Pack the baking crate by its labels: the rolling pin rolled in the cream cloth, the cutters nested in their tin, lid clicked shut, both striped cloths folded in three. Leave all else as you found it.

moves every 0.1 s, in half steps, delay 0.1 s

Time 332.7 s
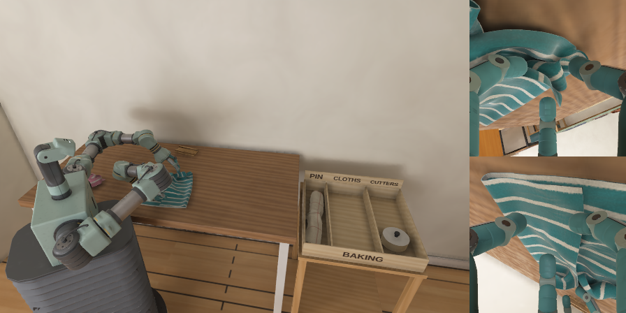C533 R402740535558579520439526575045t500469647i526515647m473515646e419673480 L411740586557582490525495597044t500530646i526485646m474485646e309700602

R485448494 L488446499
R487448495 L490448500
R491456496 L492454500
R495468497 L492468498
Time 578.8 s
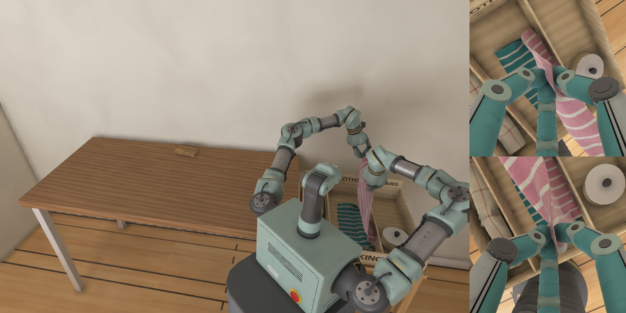C533 R638700494524588542538531413000t500496648i510508648m495505648e652643405 L649700553543590504589458481000t500510648i506495648m496496647e556659532

R473522502 L473524500501500504500
R473522502500500502500 L473522502
R475524502 L473520500499500504500
R475522502500500502500 L475522502499500504500
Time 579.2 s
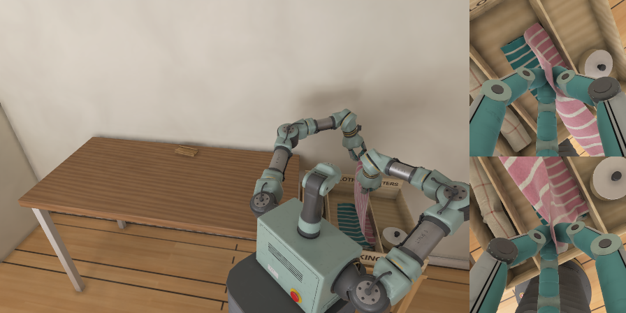C533 R633704495523588541537531413000t500496648i510508648m495505648e651645408 L644705554541591503590460481000t500510648i506495648m496496647e552661534

R475522500500500502500 L475522502499500504500
R475522502 L475522502501500504500
R475524502500498502500 L473522502501500504500
R473524502500498502500 L473522500
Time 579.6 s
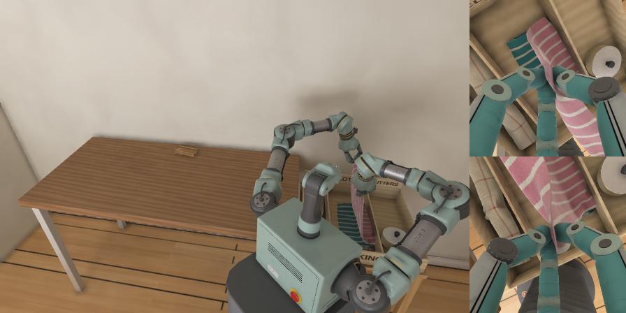C533 R629708495522589541537531412000t500496648i510508648m495505648e651647411 L641708555539592503591462481000t500510648i506495648m496496647e549663536

R473522500499500504500 L473522500499500504500
R473522500 L473522502499500504500
R475522502500500502500 L475522502499500504500
R475522502500498502500 L475522502499500504500
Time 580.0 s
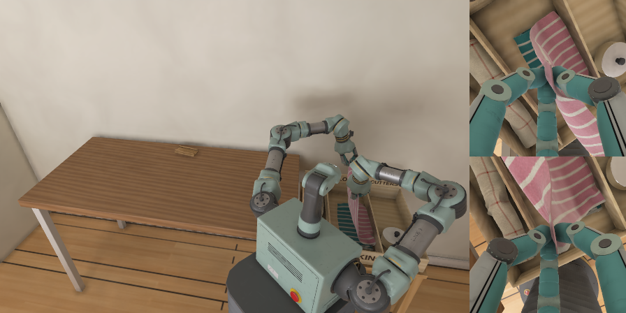C533 R624713496520589540536531412000t500496648i510508648m495505648e650649414 L636713556537593503592464481000t500510648i506495648m496496647e545664538

R477520503 L477520501
R479518501500500502500 L478518499501500504500
R484514500 L482512500
R488510499 L486508499
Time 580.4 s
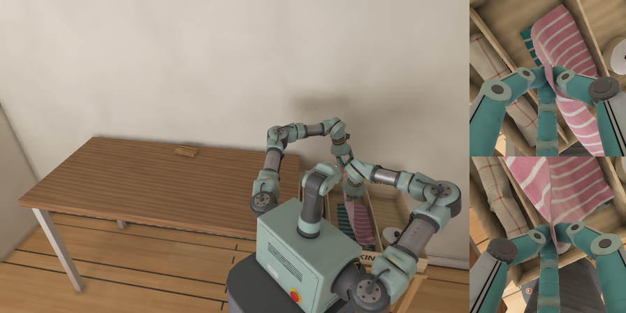C533 R621716497519590540537531413000t500496648i510508648m495505648e649651417 L632717556535593502592466482000t500510648i506495648m496496647e542666539

L492502498
hold
R499498496
hold
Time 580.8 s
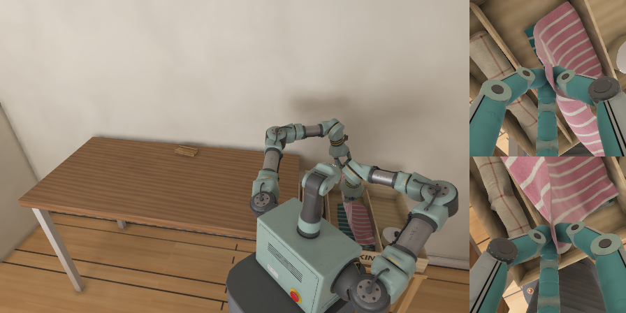C533 R619719497519590540536531412000t500496648i510508648m495505648e648652418 L630719557534594503593467481000t500510648i506495648m496496647e541667540

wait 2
L500496498
L502494499
L504494499
hold
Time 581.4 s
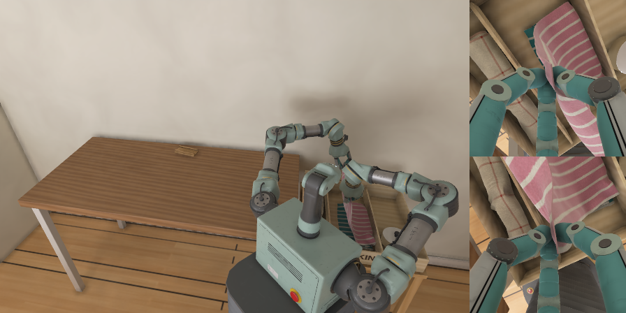C533 R619719497519590540536531412000t500496648i510508648m495505648e648652418 L630719557534594503593467482000t500510648i506495648m496496647e541667540

hold
hold
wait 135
R503492497 L503490495
R510486494 L510484494500500498500
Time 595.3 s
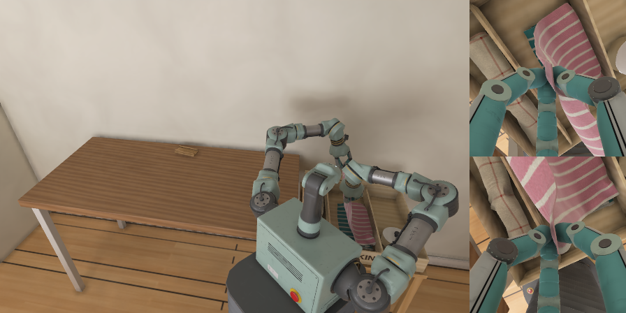C533 R619719497519590540536531412000t500496648i510508648m495505648e648652418 L631719557534594503593467481000t500510648i506495648m496496647e542667539

R518478494 L518476492
R525472491500500498500 L522472493501500496500
R529466490501500496500 L527466492501500496500
R531462491 L529464490499500496500
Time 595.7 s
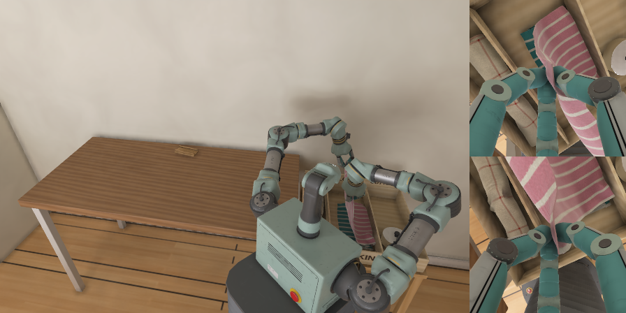C533 R621716497519590540537531412000t500496648i510508648m495505648e649650416 L633716556535594503592466481000t500510648i506495648m496496647e544665539

R531460491503500497500 L531460489499500496500
R533460489 L533460489501500496500
R533460489503502497500 L533460489501500494500
R533460489501502496500 L533460489501500494500
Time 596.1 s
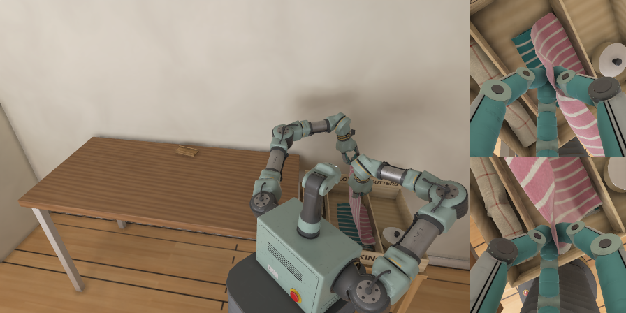C533 R627710496521589541537531413000t500497648i510508648m495505648e650647412 L639710555537593503591464481000t500510648i506495648m496496647e548663536

R533460489 L533460489501500494500
R533462491501500496500 L533460489501500494500
R533460489 L533460489
R533462489503500497500 L533460489501500496500
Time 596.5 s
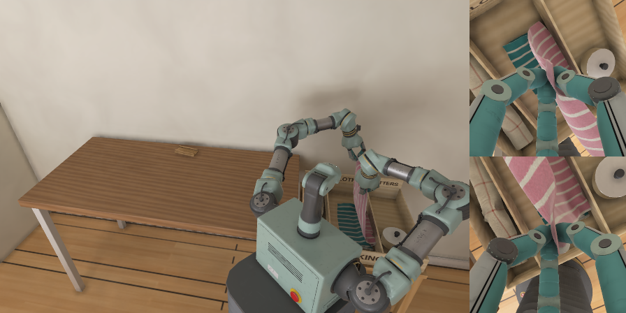C533 R632705495523588541537531412000t500497648i510508648m495505648e651644408 L644704554540592503590461481000t500510648i506495648m496496647e553661534

R533460489 L533460489501500496500
R533460489 L533460489501500494500
R533460489 L531460489503500495500
R533460491500500498500 L531460489503500495500
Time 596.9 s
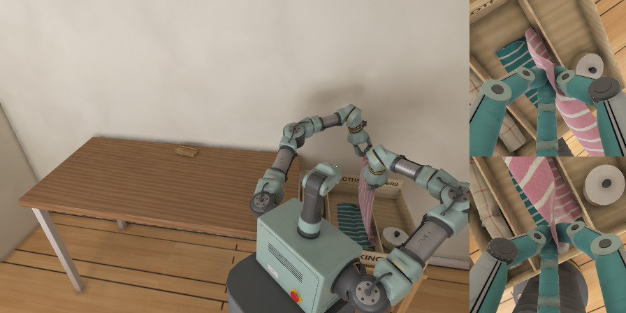C533 R639697494524587542538532413000t500497648i510508648m495505648e652642404 L651697553542590504589459481000t500510648i506495648m496496647e559658530

R533462491 L531460489
R533460489502500499500 L533460489503498497500
R535460490 L534460487503498497500
R535460490 L534462487503498495500
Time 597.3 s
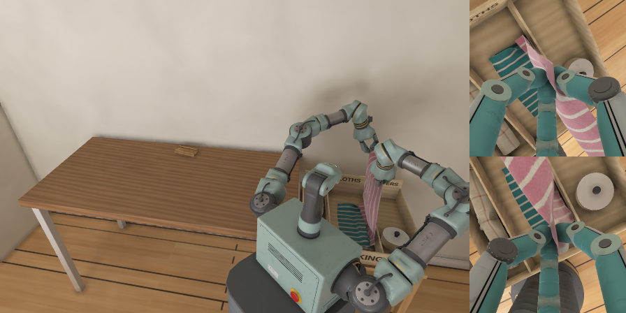C533 R644692493525587542538531413000t500497648i510508648m495505648e652640401 L656692552544590504588457481000t500510648i506495648m496496647e566655526

R538464488 L534466487503500495500
R538470488 L536470488503500495500
R538474488 L536474488503500495500
R535478490 L534478487503500495500
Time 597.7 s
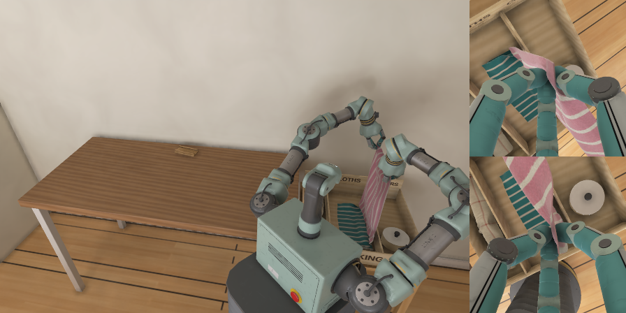C533 R651685491525587543538532413000t500497648i510508648m495505648e653639397 L663685551547588506587455480000t500510648i506495648m496496647e573654520

R527482490 L525484489
R520486492 L517488490503500497500
L508492494
hold
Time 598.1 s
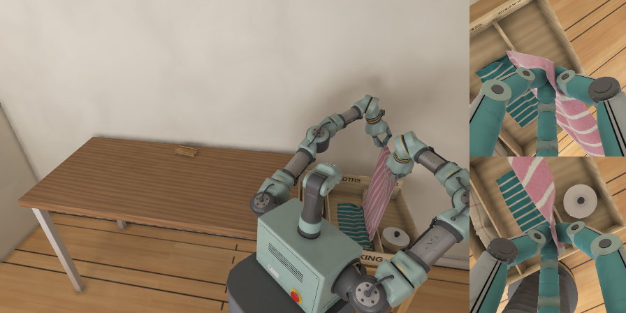C533 R656683490525587543538532413000t500497648i510508648m495505648e654638396 L668683550549587507586453480000t500510648i506495648m496496647e580654514

hold
hold
hold
hold
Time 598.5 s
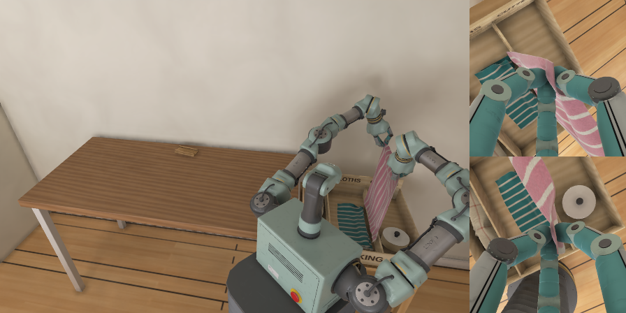C533 R657682490525587543538532413000t500497648i510508648m495505648e654638395 L669682550549587508586453480000t500510648i506495648m496496647e581654513

hold
L491500494
hold
L491500494
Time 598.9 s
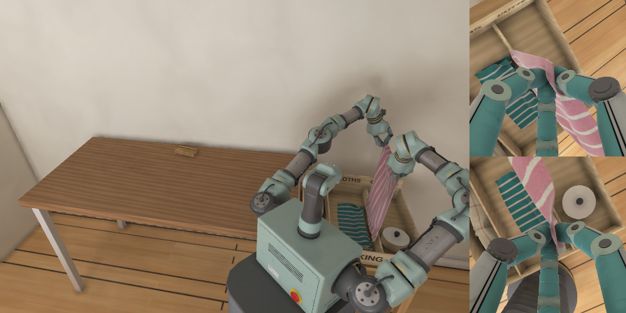C533 R657682490525587543538532413000t500497648i510508648m495505648e654638395 L669682550549587508586453480000t500510648i506495648m496496647e581654513

hold
hold
hold
hold
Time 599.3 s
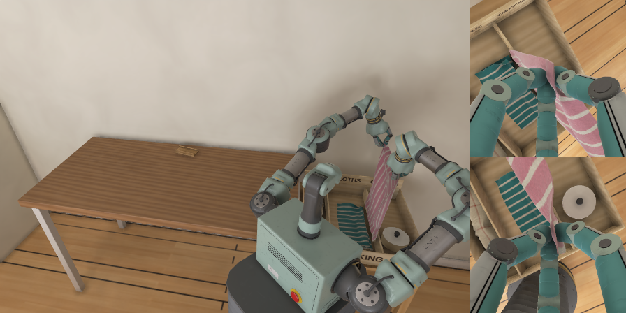C533 R657682490525587543538532413000t500497648i510508648m495505648e654638395 L669682550549587508586453480000t500510648i506495648m496496647e580653514

hold
hold
hold
hold
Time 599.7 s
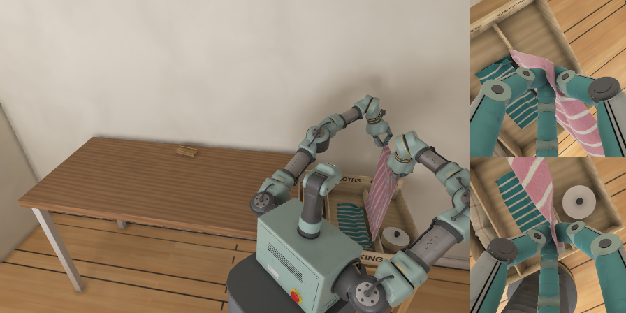C533 R657682490525587543538532413000t500497648i510508648m495505648e654638395 L669682550549587508586453480000t500510648i506495648m496496647e580653514

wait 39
Ri479485485
hold
hold
hold
hold
hold
hold
hold
hold
hold
hold
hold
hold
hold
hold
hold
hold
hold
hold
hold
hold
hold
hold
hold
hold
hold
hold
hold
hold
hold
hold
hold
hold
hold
R501502496 L497502495
R503506497 L499508494
R507514496 L502516492
R507518496 L504520493
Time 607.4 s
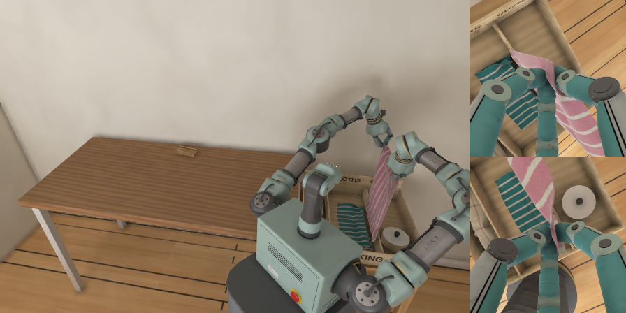C533 R657683490525587543538532413000t500497648i510508648m495505648e654639395 L669683550549587508586453480000t500510648i506495648m496496647e580654514

R501522496 L499522496
R492522498 L490522498
R481516502 L478516499500500502500
R472508504 L469508501
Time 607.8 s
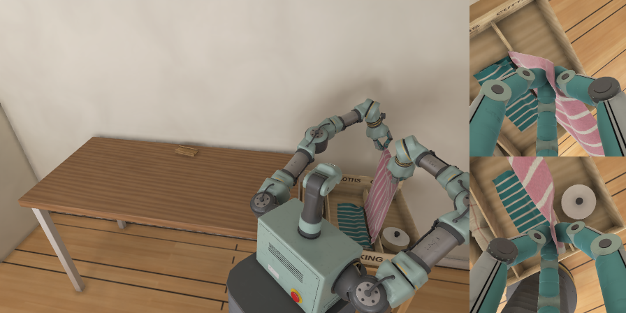C533 R658687490525587543538532413000t500497648i510508648m495505648e655641395 L669687550549587508586453480000t500510648i506495648m496496647e578655516

R466502504 L465502502497500503500
R464500504 L463500502
R466500504 L463502502497500503500
R467502502 L465502502
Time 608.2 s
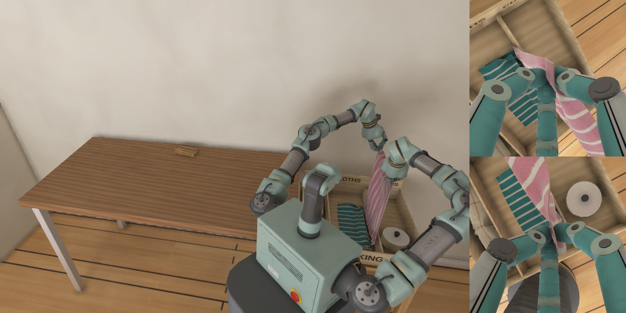C533 R653688491525587543538532413000t500497648i510508648m495505648e654640397 L664688550548588507587454480000t500510648i506495648m496496647e573655521

R467504502 L467504502497500503500
R469508503 L469508503
R470512503 L469512503497502503500
R470514503 L469514501
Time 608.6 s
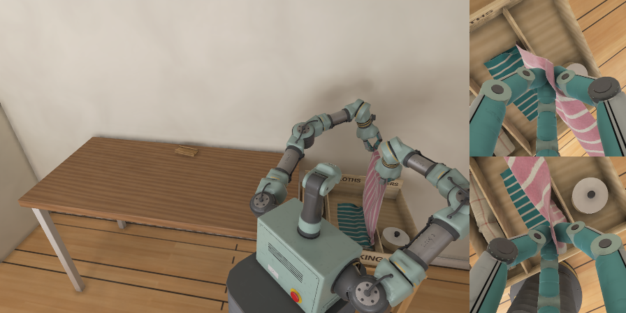C533 R647689492525587543538532413000t500497648i510508648m495505648e653640399 L659690551547588506587455481000t500510648i506495648m496496647e567655525

R471514501 L471514501
R471514501 L471514501500500502500
R473518502 L473516502500500502500
R475520500 L473520500499500504500
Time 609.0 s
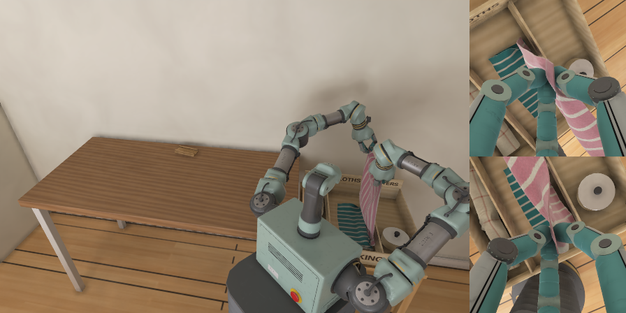C533 R642692493525587543538532413000t500497648i510508648m495505648e652640401 L654693552546589505588456481000t500510648i506495648m496496647e562656528

R477522501500500502500 L475522500
R479522501 L477522501499500504500
R479522501500500502500 L477520501
R477522501500500502500 L477520501499500504500
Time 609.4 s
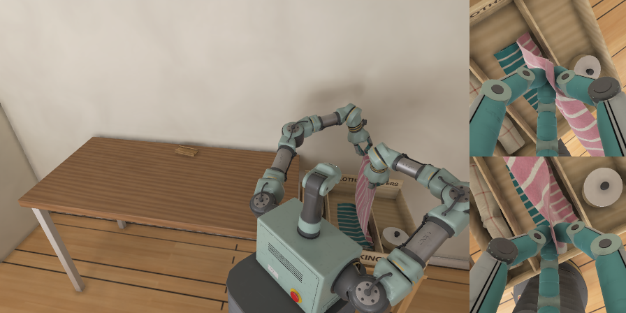C533 R639696494524587543538532413000t500497648i510508648m495505648e652641403 L650697553544590505589458481000t500510648i506495648m496496647e557658531

R477522501 L475522500
R477522501498500501500 L477522501499500504500
R477522501498500501500 L478522499
R477522501 L477520501499500504500
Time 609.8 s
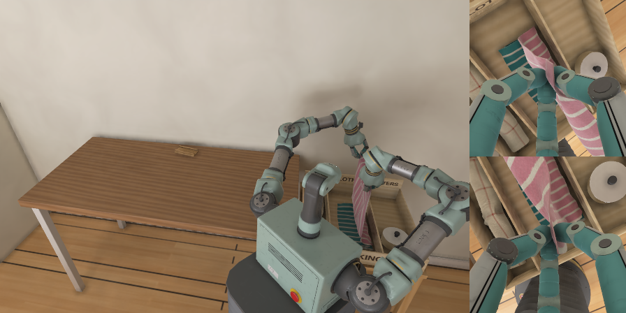C533 R635701494524588542537532413000t500497648i510508648m495505648e651643406 L646701554542591504589459481000t500510648i506495648m496496647e554659533

R477522501500500502500 L477522501
R477522501500500502500 L477522501499500504500
R477522501 L477522501
R477522501500500502500 L477520501499502504500
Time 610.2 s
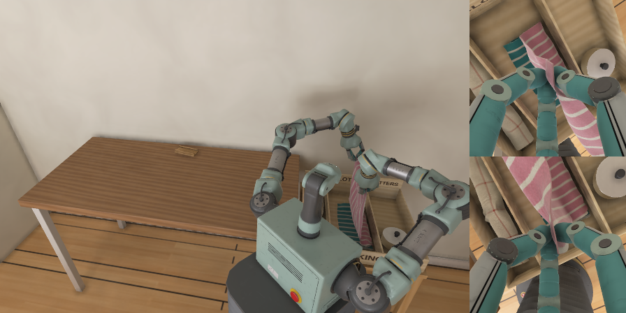C533 R632704495523588541537531413000t500497648i510508648m495505648e651644409 L643705554541591504590460482000t500510648i506495648m496496647e551661535

R477520503500498502500 L475520500
R477520503499498504500 L475520500501500504500
R477520501 L477520501501500504500
R477522501 L477520501
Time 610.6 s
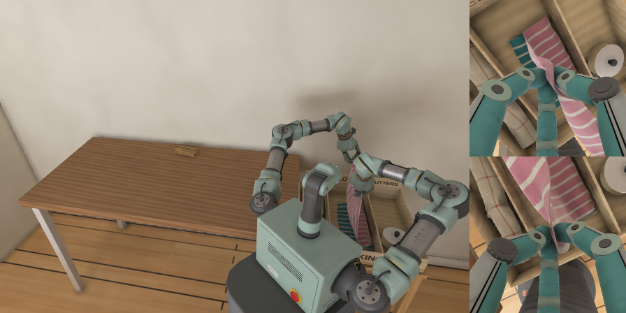C533 R627709496521589541537531413000t500497648i510508648m495505648e650646411 L638709555539592503591463481000t500510648i506495648m496496647e547663537

R477522501500500502500 L477522501499500504500
R477522501 L477522501499500504500
R475522500 L477522501499500504500
R477522501500500502500 L477520501499500504500
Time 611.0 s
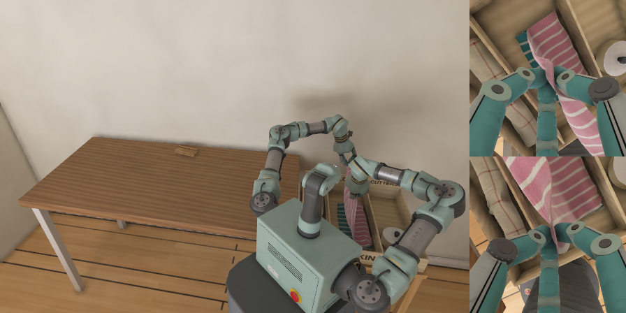C533 R623713497520589540537531412000t500497648i510508648m495505648e649648414 L635713556537593503592465481000t500510648i506495648m496496647e545664538

R479520501 L477518501
R481516502 L482516500501500504500
R485512501500500502500 L484512500
R488508499 L490508498
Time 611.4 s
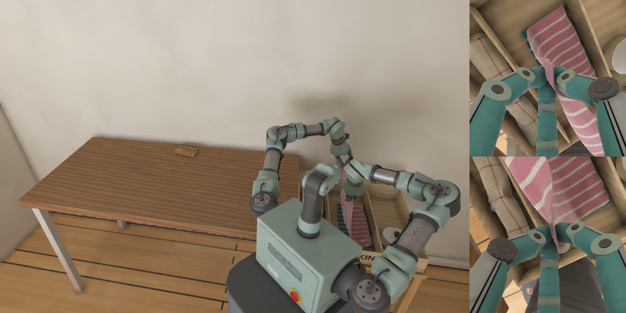C533 R620717497519590540537531412000t500497648i510508648m495505648e648650417 L631717557535594503592466481000t500510648i506495648m496496647e542666539

R495504497 L492504498
hold
hold
L499496496
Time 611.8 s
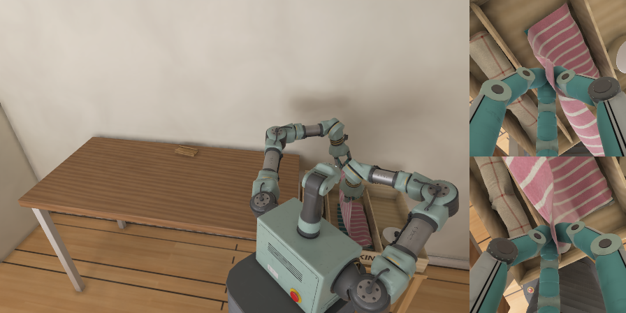C533 R619718497519590540536531412000t500497648i510508648m495505648e648651418 L630718557534594503593467481000t500510648i506495648m496496647e541667540

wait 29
R499498498
R497502497 L497500497
R492506498 L492504498
R488512499498500501500 L488512499500500502500
R484516500 L484516500
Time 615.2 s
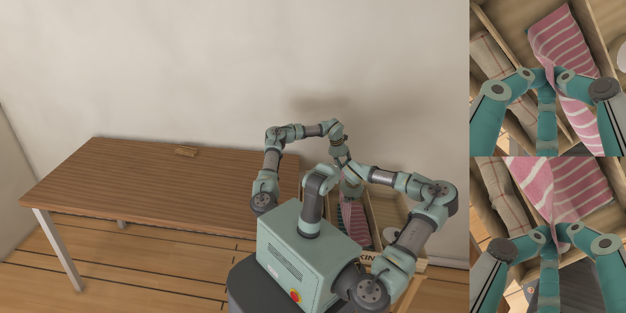C533 R619718497519590540536531412000t500497648i510508648m495505648e648652418 L630719557534594503593467481000t500510648i506495648m496496647e540667540

R485518501 L486518499
R492516498 L492516498
R507512496 L505512495
R521506490 L520506492
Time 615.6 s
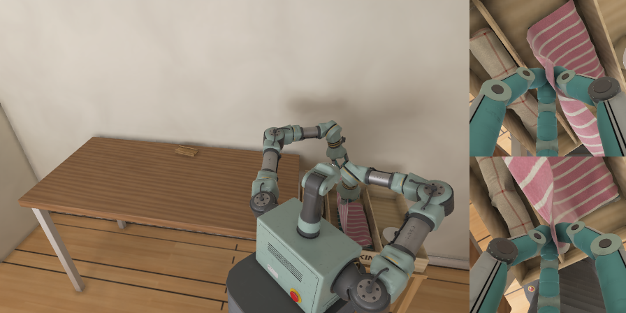C533 R616722498518590539536530412000t500497648i510508648m495505648e647653420 L628722557533594503593468481000t500510648i506495648m496496647e539668540

R531504489500500498500 L531502489500500498500
R533502489 L536500488
R533502489499500496500 L533500489501500496500
R533502491 L531502491
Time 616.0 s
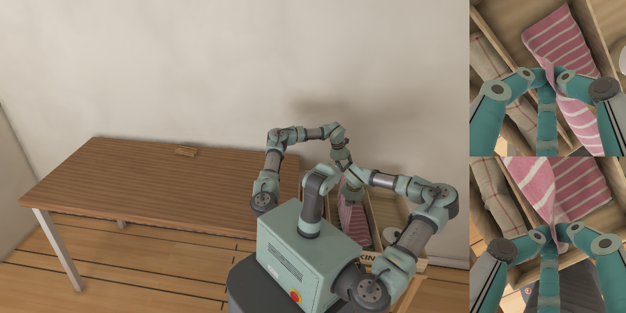C533 R621723497519590539537530412000t500497648i510508648m495505648e649654418 L633723556534594503593467481000t500510648i506495648m496496647e543669540

R533502491 L531504491501500496500
R531506491500502498500 L531506491
R529512490 L529510490
R527516492500500498500 L527514492501500496500
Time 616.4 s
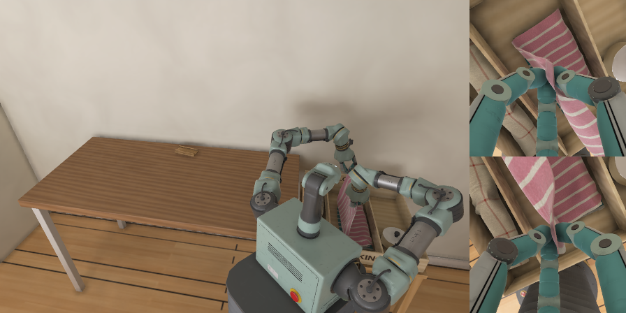C533 R626724496520590538537529412000t500497648i510508648m495505648e652655416 L637725555535593503592466481000t500510648i506495648m496496647e547670539

R525520491500500498500 L525520491
R524522493 L522522493
R523522491 L522522493502500499500
R525522491499500498500 L523522491502500499500
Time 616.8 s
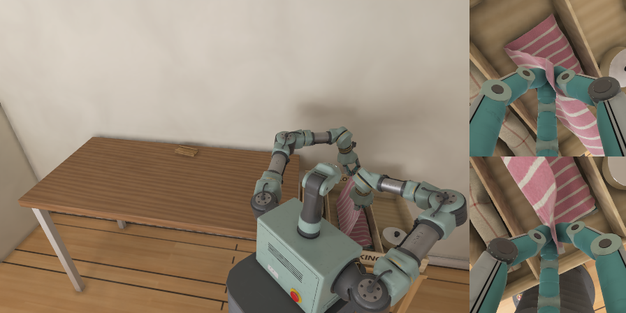C533 R631728495521590538537529412000t500497648i510508648m495505648e654657414 L642728554537593503591464481000t500510648i506495648m496496647e551672538

R525522491 L523522491503500497500
R525522491 L523520491
R522522493 L523522491
R522522493 L525520491501500496500
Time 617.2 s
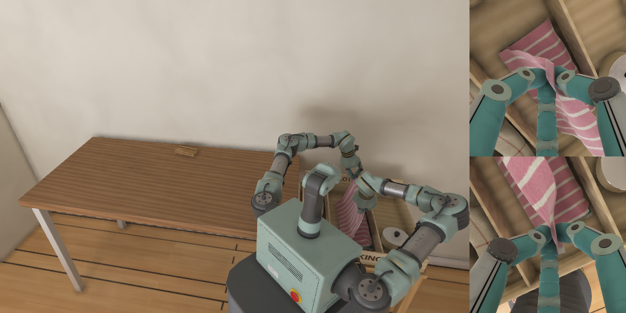C533 R636732494522590538537528411000t500497648i510508648m495505648e656660413 L647733554538592504591463481000t500510648i506495648m496496647e554675537

R524522493 L525522491
R525522491500502498500 L522522493
R525522491 L523522491503500497500
R523522491 L523520491
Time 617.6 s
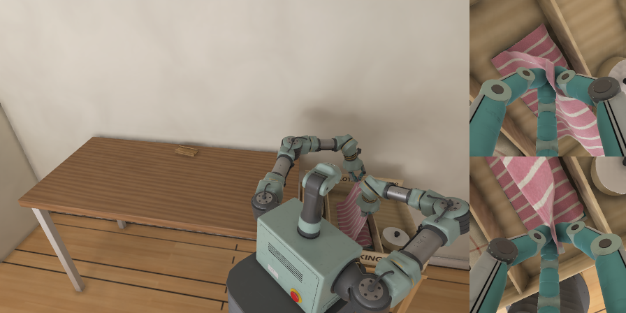C533 R640737493523590537537528411000t500497648i510508648m495505648e658663412 L651737553539592504591462481000t500510648i506495648m496496647e558678536

R524522493 L523522491
R524522493499500498500 L524522493500498498500
R525522491 L525522491500498498500
R525522491 L522522493501500496500
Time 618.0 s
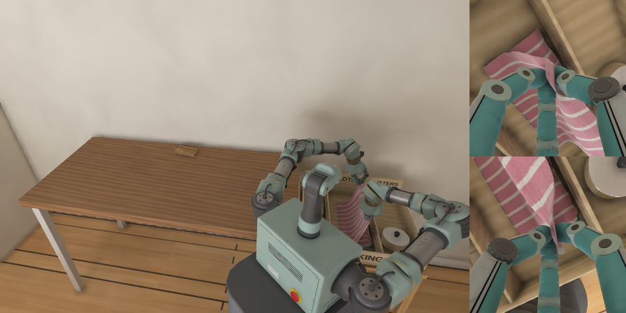C533 R644741493524590537537527411000t500497648i510508648m495505648e660666411 L655741552541591505590461481000t500510648i506495648m496496647e561681535

R523522491 L523520491503500497500
R522522493 L523520491503500497500
R522522493 L523522491
R524522493500500498500 L522522493
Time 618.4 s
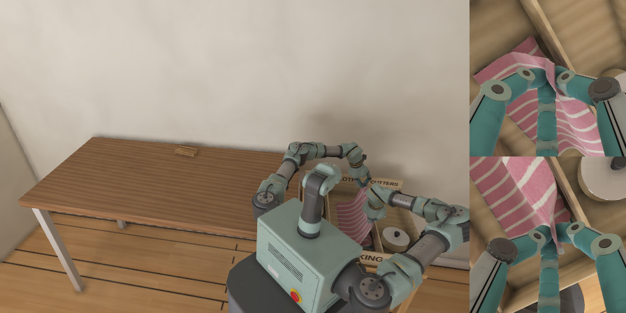C533 R648745492524590537537527411000t500497648i510508648m495505648e661669410 L660745551542591506589460481000t500510648i506495648m496496647e565684534

R525522491 L523522491501500496500
R525522491499500498500 L523522491
R525522491 L523522491503500497500
R522522493 L523520491
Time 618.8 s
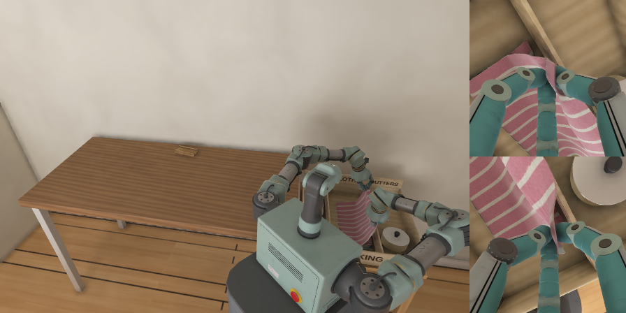C533 R653749491525590536537526411000t500497648i510508648m495505648e663672408 L664750550543590506589458481000t500510648i506495648m496496647e569687532

R522520493 L520520492502500499500
R520518494 L518516492
R516512493 L514512493500500498500
R510510494 L510508494
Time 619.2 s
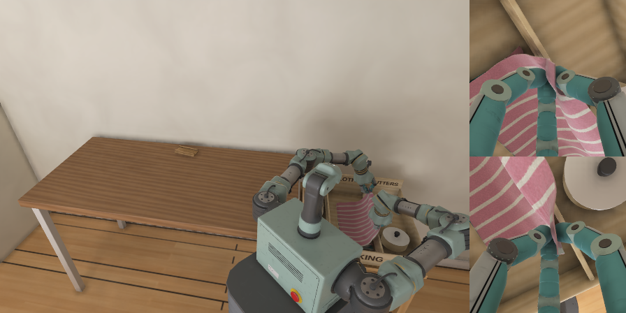C533 R657753490525590536537525411000t500497648i510508648m495505648e664675407 L668754550544590507589458480000t500510648i506495648m496496647e573690529

L505504495500500498500
hold
hold
L497496497
hold
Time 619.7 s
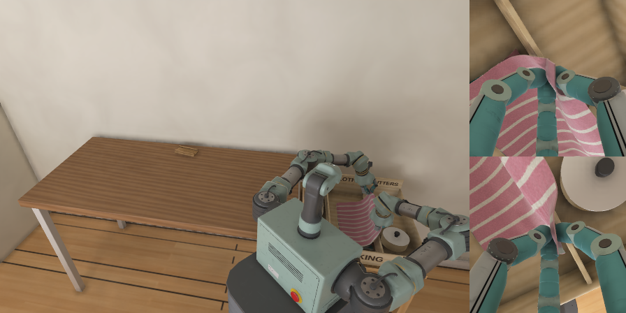C533 R657754490525590536537525411000t500497648i510508648m495505648e664676407 L669755549545589507588457480000t500510648i506495648m496496647e574691528

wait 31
R502500499 L501500496
R505504497 L503504497500500498500
R509508496499502498500 L508508494
R510512494 L508510494501500496500
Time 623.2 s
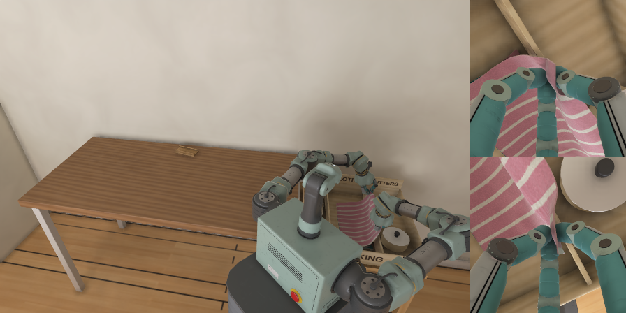C533 R658755490525590536537525411000t500497648i510508648m495505648e665676407 L669755550545589507588457480000t500510648i506495648m496496647e574692528

R501508496499502496500 L501508496
R490504500499500496500 L488504499
R477500503499500494500 L477500501
R472496504497502493500 L471496501
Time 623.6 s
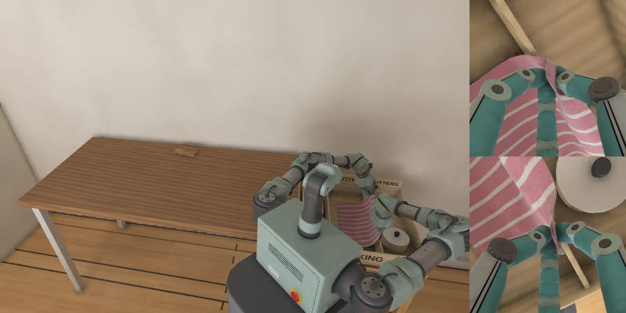C533 R659757490527590535537524410000t500497648i510508648m495505648e664677408 L670757549546588508587456480000t500510648i506495648m496496647e574693528

R469496503497502493500 L469496503498500500500
R470496503497502493500 L469496503
R469498503497502493500 L470496503
R470498503497502493500 L471496501
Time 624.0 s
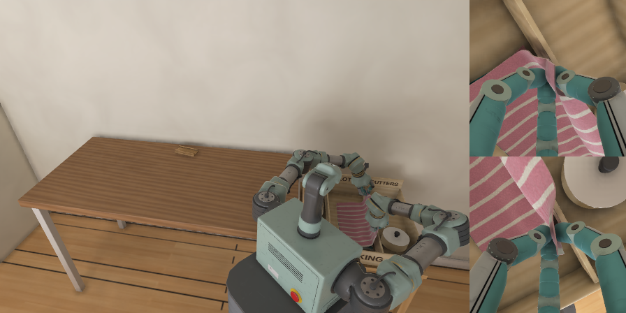C533 R654757491531589534537522410000t500497648i510508648m495505648e662675412 L665757550547588507587455480000t500510648i506495648m496496647e569693531

R472502504497502493500 L473500502498502500500
R475508502497502493500 L475508502
R477514501497500493500 L477514501
R477518501497500495500 L477516501499500498500
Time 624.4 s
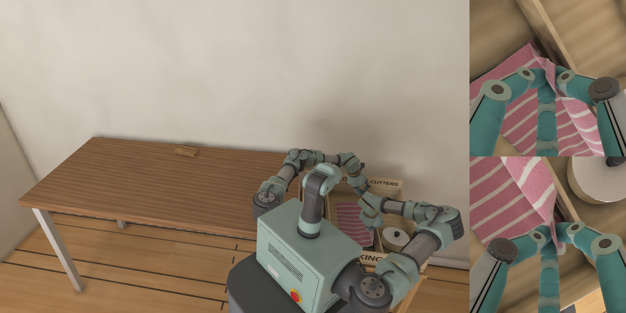C533 R649757492535588532536519409000t500497648i510508648m495505648e658675416 L661758551547588506587455480000t500510648i506495648m496496647e564693534

R477518501497500495500 L477516501
R477518501497502495500 L477516501497500497500
R479516501 L479516501
R479518501499502496500 L479516501
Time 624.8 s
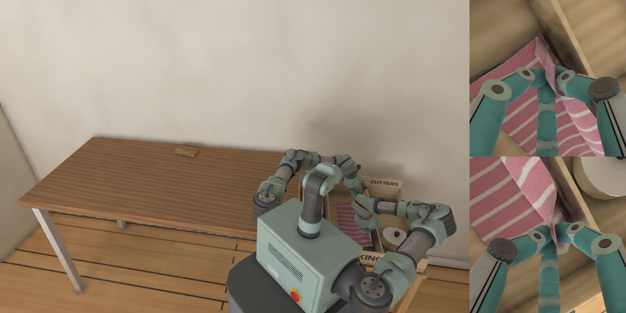C533 R646760492537588530537516408000t500497648i510508648m495505648e655676421 L658761552548588505587454481000t500510648i506495648m496496647e561695536

R479518501499502496500 L480516499498500500500
R479518501497502493500 L479516501498502500500
R479516501497502493500 L479516501496502499500
R479516503 L479516501
